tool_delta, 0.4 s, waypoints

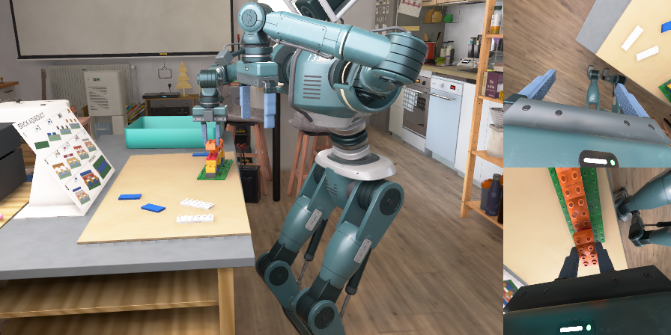R -140 359 1502, 0 100 -1, 100 -1 -8, 31. L 9 185 997, -1 100 0, -42 -1 91, 110. Base. Camera 487, 0 29 96, 100 2 0

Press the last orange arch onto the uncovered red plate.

R500500509500500500469 L500500500501499500500 B500500500
